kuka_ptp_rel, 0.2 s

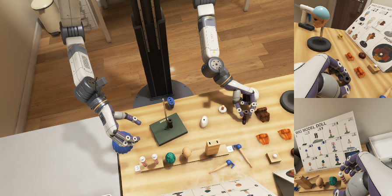R joints -8 19 -8 102 52 -35 28, 504 -141 173, 21 79 -58, 97 -25 0, 45, tips 15 17 124, 21 77 126, 4 77 125, -12 78 122, -27 80 109. L joints -16 4 -9 85 -70 -42 158, 466 284 43, 81 -10 -58, -12 -99 -1, 12, tips 15 -31 124, 24 -58 125, 7 -59 125, -10 -40 63, -21 -39 57. Torso joints 867. Base. Camera 855 -56 861, -57 -3 -82, 16 97 -15

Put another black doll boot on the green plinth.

R: GRIP(45.6)
L: PTP_REL {A1 -0.49, A2 -0.01, A3 0.14, A4 1.62, A5 1.12, A6 -0.30, A7 -1.63}
L: GRIP(0.0)
L: SET_ring({ring_x 0.0, ring_y 0.0, ring_z -1.9})
L: SET_little({little_x 0.5, little_y -1.0, little_z -2.4})
